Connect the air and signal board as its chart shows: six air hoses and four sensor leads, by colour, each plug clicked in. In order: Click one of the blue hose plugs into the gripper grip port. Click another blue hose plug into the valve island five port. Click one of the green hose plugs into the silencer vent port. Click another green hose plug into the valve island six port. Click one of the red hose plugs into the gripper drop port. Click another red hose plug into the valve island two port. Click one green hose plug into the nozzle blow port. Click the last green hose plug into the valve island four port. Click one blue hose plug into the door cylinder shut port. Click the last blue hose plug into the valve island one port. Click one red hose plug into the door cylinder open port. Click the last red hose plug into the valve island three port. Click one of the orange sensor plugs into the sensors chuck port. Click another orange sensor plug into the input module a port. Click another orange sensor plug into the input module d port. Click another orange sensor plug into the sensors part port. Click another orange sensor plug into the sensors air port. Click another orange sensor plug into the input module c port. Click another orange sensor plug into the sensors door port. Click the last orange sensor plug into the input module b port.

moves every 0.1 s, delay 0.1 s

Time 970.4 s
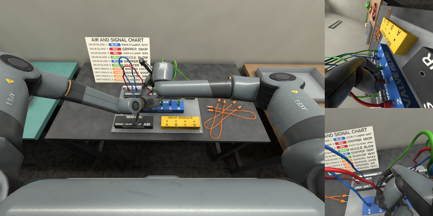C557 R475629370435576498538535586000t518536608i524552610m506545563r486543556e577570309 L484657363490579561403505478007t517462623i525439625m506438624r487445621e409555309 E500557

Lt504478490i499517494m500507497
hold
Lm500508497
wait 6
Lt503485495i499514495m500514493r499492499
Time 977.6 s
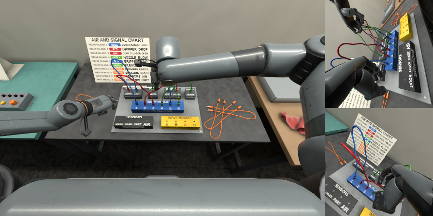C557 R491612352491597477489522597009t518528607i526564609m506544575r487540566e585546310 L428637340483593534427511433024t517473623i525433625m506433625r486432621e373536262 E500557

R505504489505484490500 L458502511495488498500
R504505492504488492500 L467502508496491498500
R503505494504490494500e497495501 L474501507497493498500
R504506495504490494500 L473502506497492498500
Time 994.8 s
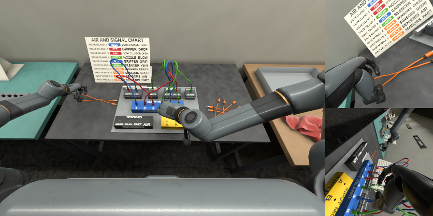C557 R507631334516573566405495530009t518528607i526564609m506544575r487540566e600551299 L371663381501600500502500400013t517474607i526433608m506456574r487460566e385571283 E500557

Lt500496500
L499500499t500496500
Lt501494498i500507497m500500498r500500498
L500502500t500499500i500501500m500500499r500500499
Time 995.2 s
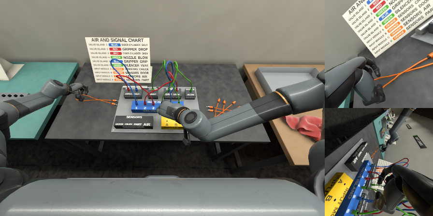C557 R507631334517573566405495530009t518528607i526564609m506544575r487540566e600551299 L371665383500600500503500400009t517472607i525436609m506456575r487460567e387573285 E500557

L501511503t500498499i500503499
L501521504t499501501i500497502m500500501r500500501
L501524504
L501523504t500501501
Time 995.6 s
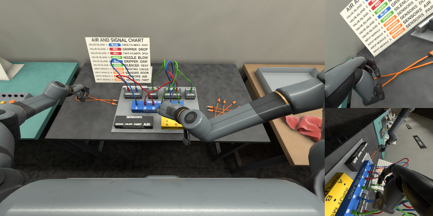C557 R507631334517573566405495530009t518528607i526564609m506544575r487540566e600551299 L371670384500600500503500400005t517469607i525439608m506456574r487460566e391579287 E500557

L502519503
L502516501500501500500e533524511
L503511501e525517508
L502506501501500500500e507505502
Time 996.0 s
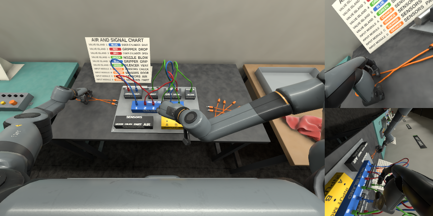C557 R507631334517573566405495530009t518528607i526564609m506544575r487540566e600551299 L372678385501600500502500400007t517470608i525437609m506456575r487460567e404590291 E500557

L499505499e499499499
Li500498501
L498504499
L498504499
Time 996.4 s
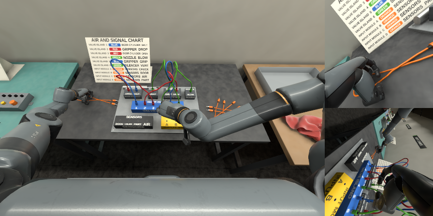C557 R507631334516573566405494530009t518528607i526564609m506544575r487540566e600551300 L372679386501600501502501400006t518470607i525438608m506456575r487460567e405591292 E500557

Li500498501
hold
R499500501 Lt499501501
hold
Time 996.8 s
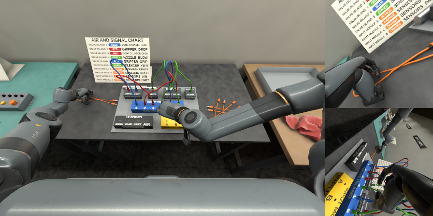C557 R507631334516573566405494530009t518528607i526564609m506544575r487540566e600551300 L371679386501600501502501400006t518470607i525438608m506456575r487460567e405591292 E500557

Li500497502
L499504498t500496500i500504501
L499503498e492495499
L499502498t500496500i500505500e490492499
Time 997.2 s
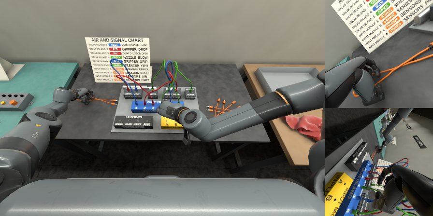C557 R507631334516573566405494530009t518528607i526564609m506544575r487540566e600551300 L371679386501600501502501400006t518470607i525438609m506456575r487460567e405591292 E500557

Lt500497500i500505500e494496499
Li500505500
Lt500498500i500505500
Lt500497500i500505500
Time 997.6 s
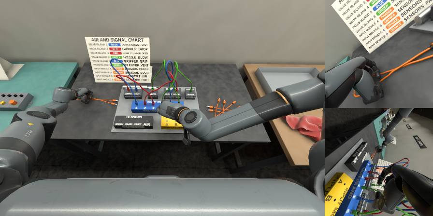C557 R507631334516573566405495530009t518528607i526564609m506544575r487540566e600551299 L371679386501600501502501400000t518465607i525443609m506456575r487460567e403589292 E500557

Lt500496500i500505500
Li500505499
Lt500496500i500503499
Lt500496500i500500499
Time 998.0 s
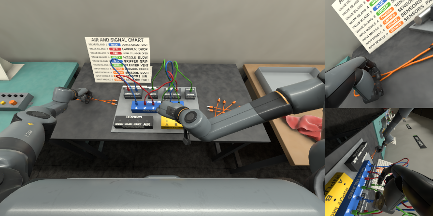C557 R507631334516573566405495530009t518528607i526564609m506544575r487540566e600551299 L371679386501600501502501400000t518463608i524447610m506456575r487460567e403589292 E500557

Lt500495499
Lt500499498i500503498m500500499
Lt500497497i499506497m500500498r500500498
L500503499t500495497i499508496m500500497r500500497
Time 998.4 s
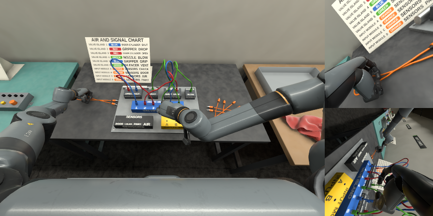C557 R507631334516573566405495530009t518528607i526564609m506544575r487540566e600551300 L371679386501600501502501400000t518461608i525446609m506456575r487460567e403589292 E500557

Lm500500497
Lm500500497r500500497
Lm500500497r500500497
Lm500500497
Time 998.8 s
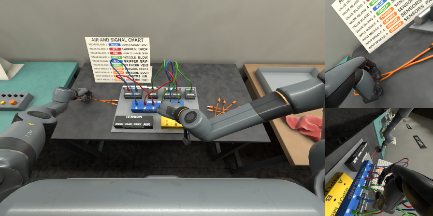C557 R507631334516573566405495530009t518528607i526564609m506544575r487540566e600551299 L371679386501600501502501400000t518462608i524447609m506456571r487460564e403589292 E500557

Lm500500497r500500497
Lm500500497e493491501
Lm500500497r500500497
Lm500500497r500499497e493487503
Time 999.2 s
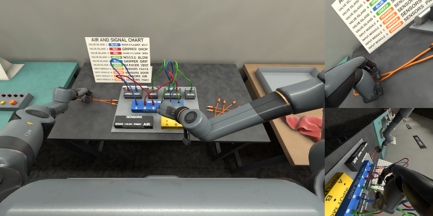C557 R507631334516573566405495530009t518528607i526564609m506544575r487540566e600551300 L371679386501600501502501400000t518462608i524447609m506456567r487459560e402587292 E500557

Lt501494497m500500497e494486505
L500502498m500499498e497487506
Lm500499498r500499499e499489506
Le501490507
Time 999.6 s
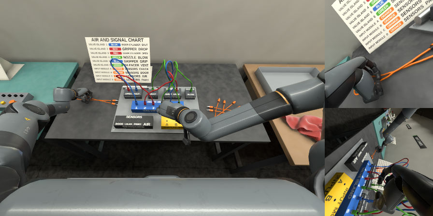C557 R507631334516573566405495530009t518528607i526564609m506544575r487540566e600551299 L371679386501600501502501400000t518462608i524448609m506455564r487459557e400582294 E500557

Lr500499499e502491507
Le504492508
L501502499e506493509
L500500498499500501500e503491507
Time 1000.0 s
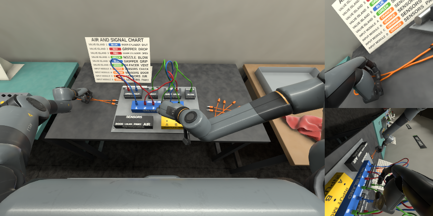C557 R507631334517573566405495530009t518528607i526564609m506544575r487540566e600551299 L371679385501600501502501400000t518462608i524448609m506455563r486457556e401578297 E500557

L500497498e497487503
L499492497500500501500e488482498
L500486496500500502500e480477494
L501479495500500503500
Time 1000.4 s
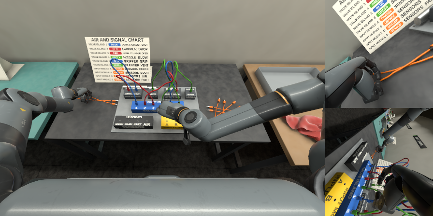C557 R507631334516573566405495530009t518528607i526564609m506544575r487540566e600551299 L371677384499600500502501400000t518462608i524448609m506455563r486457556e400573298 E500557

L504472494500500503500
L505466493500500504500
L504460492500500505500
L504456491500500506500
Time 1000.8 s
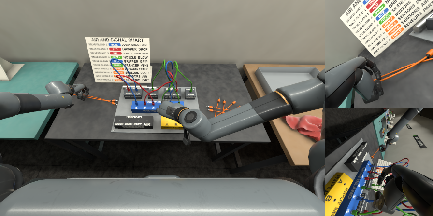C557 R507631334516573566405495530009t518528607i526564609m506544575r487540566e600551299 L372664382493600500502500400000t518462608i524448609m506455563r486457556e387563290 E500557

L506453490500500506500
L506452489499500506500
L506453489499500505500
L505454489499500504500
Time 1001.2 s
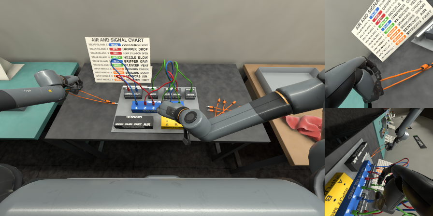C557 R507631334517573566405495530009t518528607i526564609m506544575r487540566e600551299 L374643377483599500502501400000t518462608i524448609m506455563r486457556e378550278 E500557

L504453490499500504500
L504452490499500504500
L504453490499500503500
L504453490499500502500
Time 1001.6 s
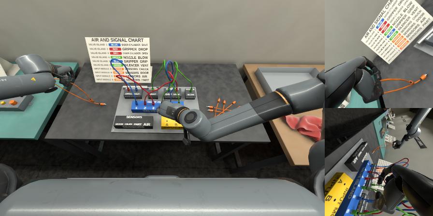C557 R507631334517573566405495530009t518528607i526564609m506544575r487540566e600551299 L376622373477597500502501400000t518462608i524448609m506455563r486457556e375538269 E500557

L504452491499500502500
L503452491499499502500
L503452492500499502500
L504452492
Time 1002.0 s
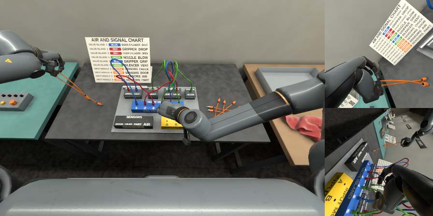C557 R507631334517573566405495530009t518528607i526564609m506544575r487540566e600551299 L377601368473596500502501400000t518462608i524448609m506455563r486457556e374531260 E500557

L504453491499500502500
L504453491499500502500
L504452492499499502500
L503454493499499502500
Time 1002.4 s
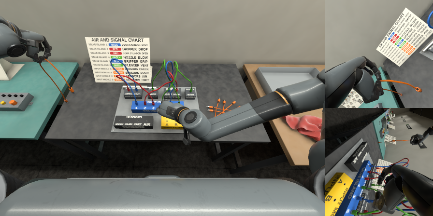C557 R507631334517573566405495530009t518528607i526564609m506544575r487540566e600551299 L379580364469595500502501400000t518462608i524448609m506455563r486457556e374526253 E500557

L503459493
L503465494500500501500
L502471495500500502500
L501478496
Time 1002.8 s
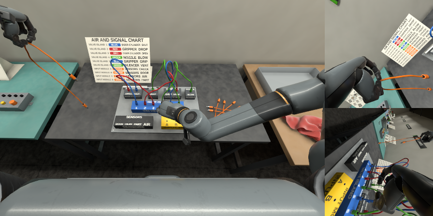C557 R507631334517573566405495530009t518528607i526564609m506544575r487540566e600551299 L380563361467594500502501400000t518462608i524448609m506455563r486457556e374524250 E500557

L501483497
L501489498
hold
hold
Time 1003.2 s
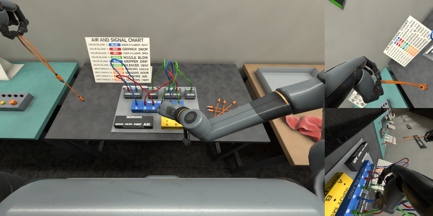C557 R507631334517573566405495530009t518528607i526564609m506544575r487540566e600551299 L380557360466594500502500400000t518462608i524448609m506455563r486457556e374524250 E500557

hold
hold
hold
hold
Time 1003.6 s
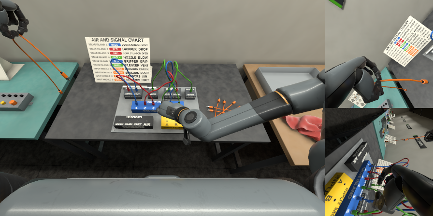C557 R507631334517573566405495530009t518528607i526564609m506544575r487540566e600551299 L380557360466594500502500400000t518462608i524448609m506455563r486457556e375524250 E500557

L500500501
hold
hold
hold
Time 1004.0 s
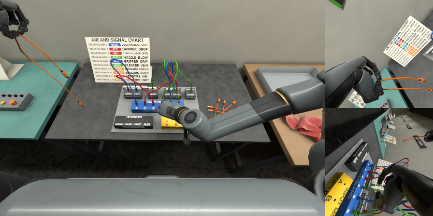C557 R507631334517573566405495530009t518528607i526564609m506544575r487540566e600551299 L380557360466594500502500400000t518462608i524448609m506455563r486457556e375524250 E500557

hold
hold
hold
hold
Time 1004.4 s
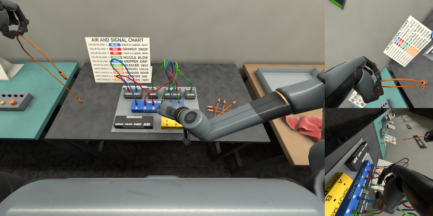C557 R507631334517573566405495530009t518528607i526564609m506544575r487540566e600551299 L380557360466594500502500400000t518462608i524448609m506455563r486457556e375524250 E500557

hold
hold
hold
hold
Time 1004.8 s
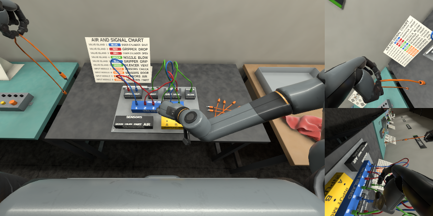C557 R507631334517573566405495530009t518528607i526564609m506544575r487540566e600551299 L380557360466594500502500400000t518462608i524448609m506455563r486457556e375524250 E500557

hold
hold
hold
hold
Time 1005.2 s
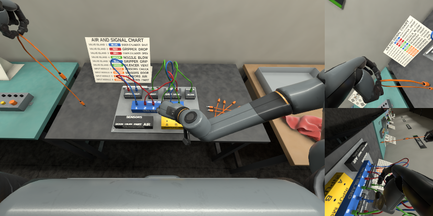C557 R507631334517573566405495530009t518528607i526564609m506544575r487540566e600551299 L380557360466594500502500400000t518462608i524448609m506455563r486457556e375524250 E500557

hold
hold
hold
hold
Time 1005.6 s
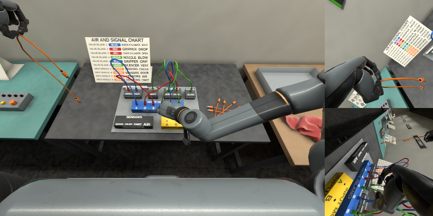C557 R507631334517573566405495530009t518528607i526564609m506544575r487540566e600551299 L380557360466594500502500400000t518462608i524448609m506455563r486457556e375524250 E500557

hold
hold
hold
hold
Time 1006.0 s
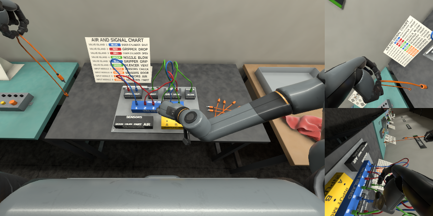C557 R507631334517573566405495530009t518528607i526564609m506544575r487540566e600551299 L380557360466594500502500400000t518462608i524448609m506455563r486457556e375524250 E500557

hold
hold
hold
hold
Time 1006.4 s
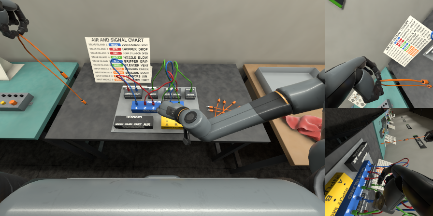C557 R507631334517573566405495530009t518528607i526564609m506544575r487540566e600551299 L380557360466594500502500400000t518462608i524448609m506455563r486457556e375524250 E500557

hold
hold
hold
hold
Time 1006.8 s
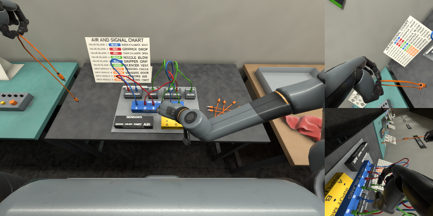C557 R507631334517573566405495530009t518528607i526564609m506544575r487540566e600551299 L380557360466594500502500400000t518462608i524448609m506455563r486457556e375524250 E500557

hold
hold
hold
hold
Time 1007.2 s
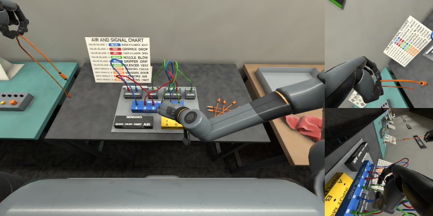C557 R507631334517573566405495530009t518528607i526564609m506544575r487540566e600551299 L380557360466594500502500400000t518462608i524448609m506455563r486457556e375524250 E500557

hold
hold
hold
hold
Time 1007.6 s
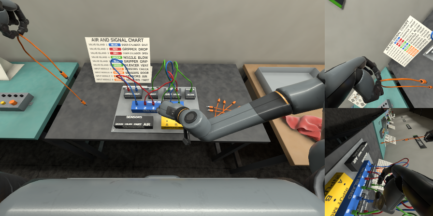C557 R507631334517573566405495530009t518528607i526564609m506544575r487540566e600551299 L380557360466594500502500400000t518462608i524448609m506455563r486457556e375524250 E500557

hold
hold
hold
hold
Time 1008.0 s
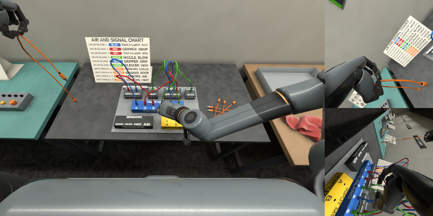C557 R507631334517573566405495530009t518528607i526564609m506544575r487540566e600551299 L380557360466594500502500400000t518462608i524448609m506455563r486457556e375524250 E500557

hold
hold
hold
hold
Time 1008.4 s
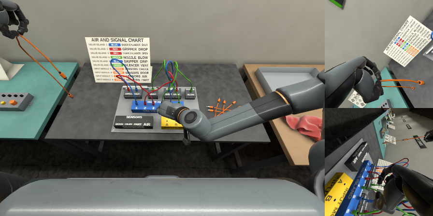C557 R507631334517573566405495530009t518528607i526564609m506544575r487540566e600551299 L380557360466594500502500400000t518462608i524448609m506455563r486457556e375524250 E500557

hold
hold
hold
hold
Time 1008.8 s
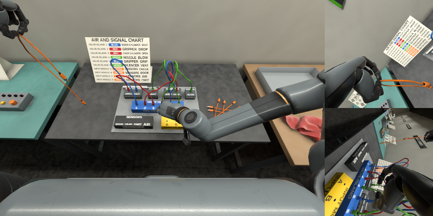C557 R507631334517573566405495530009t518528607i526564609m506544575r487540566e600551299 L380557360466594500502500400000t518462608i524448609m506455563r486457556e375524250 E500557

hold
hold
hold
hold
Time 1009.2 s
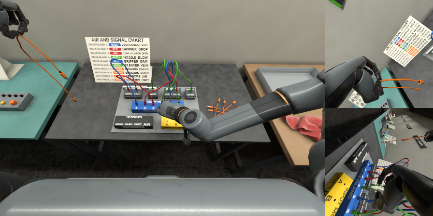C557 R507631334517573566405495530009t518528607i526564609m506544575r487540566e600551299 L380557360466594500502500400000t518462608i524448609m506455563r486457556e375524250 E500557

hold
hold
hold
hold
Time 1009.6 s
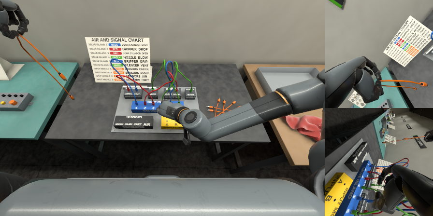C557 R507631334517573566405495530009t518528607i526564609m506544575r487540566e600551299 L380557360466594500502500400000t518462608i524448609m506455563r486457556e375524250 E500557

hold
hold
hold
hold
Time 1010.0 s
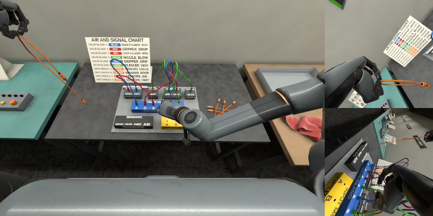C557 R507631334517573566405495530009t518528607i526564609m506544575r487540566e600551299 L380557360466594500502500400000t518462608i524448609m506455563r486457556e375524250 E500557

hold
hold
hold
hold
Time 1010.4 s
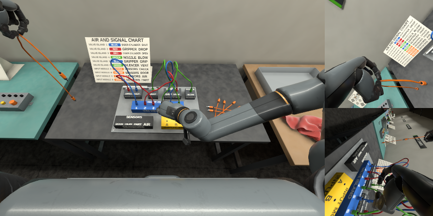C557 R507631334517573566405495530009t518528607i526564609m506544575r487540566e600551299 L380557360466594500502500400000t518462608i524448609m506455563r486457556e375524250 E500557

hold
hold
hold
hold
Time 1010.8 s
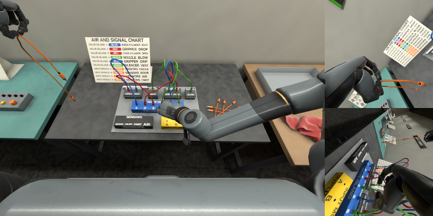C557 R507631334517573566405495530009t518528607i526564609m506544575r487540566e600551299 L380557360466594500502500400000t518462608i524448609m506455563r486457556e375524250 E500557

hold
hold
hold
hold
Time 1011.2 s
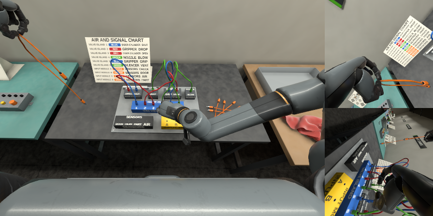C557 R507631334517573566405495530009t518528607i526564609m506544575r487540566e600551299 L380557360466594500502500400000t518462608i524448609m506455563r486457556e375524250 E500557

hold
hold
hold
hold
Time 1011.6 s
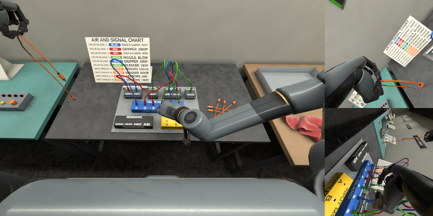C557 R507631334517573566405495530009t518528607i526564609m506544575r487540566e600551299 L380557360466594500502500400000t518462608i524448609m506455563r486457556e375524250 E500557

hold
hold
hold
hold
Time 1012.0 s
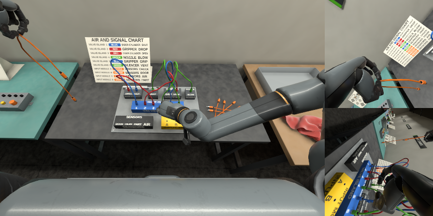C557 R507631334517573566405495530009t518528607i526564609m506544575r487540566e600551299 L380557360466594500502500400000t518462608i524448609m506455563r486457556e375524250 E500557

hold
hold
hold
hold
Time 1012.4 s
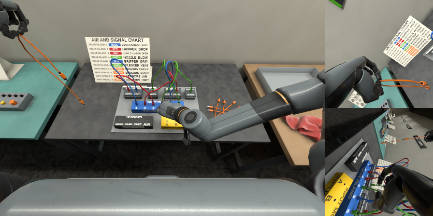C557 R507631334517573566405495530009t518528607i526564609m506544575r487540566e600551299 L380557360466594500502500400000t518462608i524448609m506455563r486457556e375524250 E500557

hold
hold
hold
hold
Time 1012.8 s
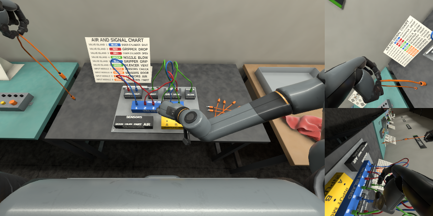C557 R507631334517573566405495530009t518528607i526564609m506544575r487540566e600551299 L380557360466594500502500400000t518462608i524448609m506455563r486457556e375524250 E500557

hold
hold
hold
hold
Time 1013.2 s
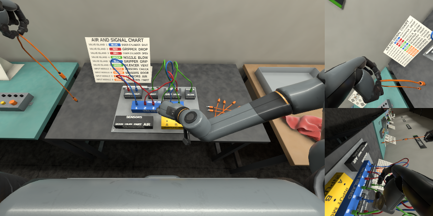C557 R507631334517573566405495530009t518528607i526564609m506544575r487540566e600551299 L380557360466594500502500400000t518462608i524448609m506455563r486457556e375524250 E500557

hold
hold
hold
hold
